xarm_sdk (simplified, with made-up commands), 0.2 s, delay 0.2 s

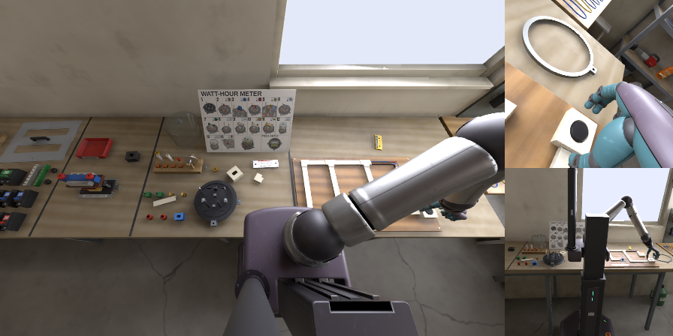R 192 -591 910, 0 0 -100, 0 -100 0, 68, tips 15 5 124, 23 88 125, 6 88 125, -10 41 65, -21 39 59. Base. Head 0 63. Camera 4 151 1658, 45 0 -89, 0 -100 0
arm.set_servo_cartesian([191.9, -590.6, 909.8, -180.0, 0.2, 0.1])
arm.set_gripper_position(602)
arm.move_thumb(15.2, 5.3, 123.9)
arm.move_index(23.4, 88.1, 125.3)
arm.move_middle(6.5, 88.5, 125.1)
arm.move_ring(-9.8, 40.8, 64.9)
arm.move_little(-21.5, 39.1, 59.3)
base.move(0.0, 0.0, 0.0)
head.move(0.0, 63.0)

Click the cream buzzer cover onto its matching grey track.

arm.set_servo_cartesian([191.5, -590.8, 908.0, -180.0, 0.2, 0.1])
arm.set_gripper_position(603)
arm.move_thumb(15.4, 5.2, 123.9)
arm.move_index(23.3, 87.7, 125.4)
arm.move_middle(6.6, 88.9, 125.0)
arm.move_ring(-9.8, 40.3, 66.3)
arm.move_little(-21.3, 39.0, 59.3)
base.move(-0.1, -0.2, 0.0)
head.move(-0.1, 62.8)
